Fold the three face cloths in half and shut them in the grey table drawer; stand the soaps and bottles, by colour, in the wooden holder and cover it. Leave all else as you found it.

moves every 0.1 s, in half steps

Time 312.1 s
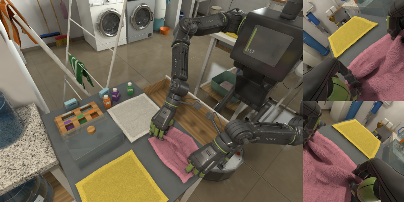C544 R524655358505600493434498425000t519552618i522566625m504559625r488558621l473587610e545573448 L551656326495600508588500548008t515469623i521455624m504438623r487453622l473451609e651615342

R504464502 L503464504
R505464503498502499500m501491496 L502464505
R505466503 L501464503499500502500t504466484
R504466502 L501464503
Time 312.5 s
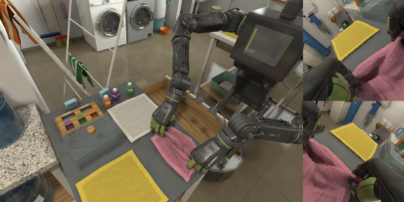C544 R525647358506599492434498425000t519552618i522566625m504559625r488558621l473587610e544569450 L551647326494600508587501548007t515469623i521455624m504438623r487453622l473451609e651613341

R504468502 L501466503
R503468504498500499500e500480500 L503466504502500501500
R503466504 L503466504501500503500
R505466503 L503466504
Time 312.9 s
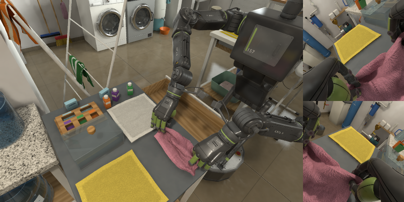C544 R525640358507599491434497425000t519552618i522566625m504559625r488558621l473587610e544564452 L551641326493599508587502549007t515469623i521455624m504438623r487453622l473451609e650611340

R505466503 L502466505
R503466504 L500466504499500502500
R503466504497500501500 L503466504
R504466504 L503466504
